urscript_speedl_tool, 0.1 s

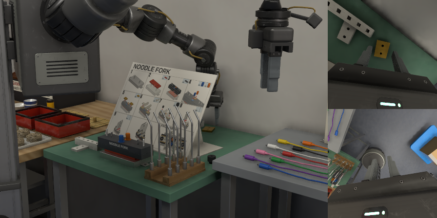R 219 198 1008, -1 100 0, 17 0 -99, 28. L 174 506 1851, 8 97 23, 94 0 -33, 54. Base. Camera 549, 0 24 97, 100 0 0

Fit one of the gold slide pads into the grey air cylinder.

speedl(in_tool([0.000, 0.000, 0.000, 0.00, 0.00, 0.00]), a=5) # right
rq_move(190) # right
speedl(in_tool([-0.021, -0.004, 0.079, -0.01, 0.00, 0.05]), a=5) # left
rq_move(129) # left
set_base([0.000, 0.000, 0.00])
